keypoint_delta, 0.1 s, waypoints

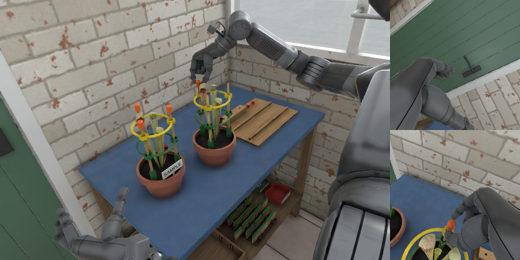R -20 370 837, -27 92 -29, -73 0 68, 12, tips 15 28 124, 15 67 126, 6 44 71, -10 41 62, -21 39 58. L -226 375 325, -32 -8 95, 95 -10 31, 96, tips 15 12 123, 21 -106 124, 4 -106 125, -13 -107 122, -28 -104 102. Base. Camera 679, -5 56 82, 100 9 0

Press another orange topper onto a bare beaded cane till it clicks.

R501489500501500498495500504t500500500i499499500m500500502r500500502l500500501 L500500500 B500500500
